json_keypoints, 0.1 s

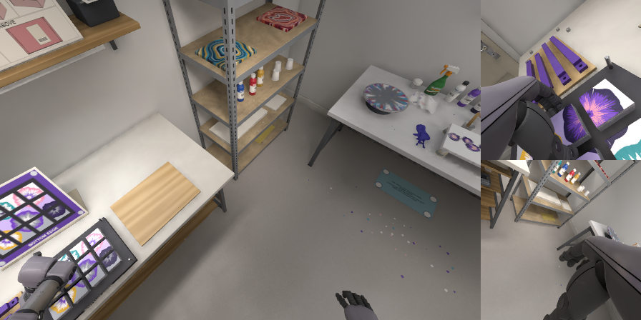R 213 -319 182, 0 -16 -99, 98 18 -3, 96, tips 15 -12 123, 26 105 124, 5 106 125, -16 106 122, -40 102 103. L 56 715 37, 0 0 -100, 87 -50 0, 53, tips 14 -12 124, 23 -80 125, 5 -80 125, -12 -43 56, -28 -40 51. Base. Camera 228 14 956, 52 11 -85, 21 -98 0
{"right": {"points": [213.3, -299.2, 300.0, 156.4, -329.0, 183.2, 270.4, -308.0, 179.9], "thumb": [15.1, -12.1, 123.1], "index": [25.9, 105.4, 124.4], "middle": [5.0, 106.3, 125.3], "ring": [-16.1, 106.2, 121.7], "little": [-39.7, 102.0, 103.2]}, "left": {"points": [56.4, 715.7, 156.6, 87.4, 697.0, 36.6, 24.4, 733.5, 36.7], "thumb": [14.3, -12.2, 124.4], "index": [23.5, -80.0, 125.4], "middle": [5.0, -80.0, 125.4], "ring": [-11.8, -42.9, 55.8], "little": [-27.7, -39.9, 50.9]}, "base": [0.0, 0.0, 0.000]}

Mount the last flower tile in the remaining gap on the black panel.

{"right": {"points": [213.3, -299.3, 300.0, 156.3, -329.1, 183.3, 270.4, -308.1, 179.9], "thumb": [15.0, -12.0, 123.1], "ring": [-16.1, 106.2, 121.8]}, "left": {"points": [56.3, 715.5, 156.7, 88.2, 696.3, 36.6, 23.3, 733.8, 36.7], "thumb": [14.6, -11.3, 124.5], "index": [23.5, -81.5, 125.4], "middle": [5.0, -81.5, 125.4], "ring": [-11.7, -42.9, 56.0], "little": [-27.3, -39.2, 51.4]}, "base": [0.2, 0.1, 0.000]}
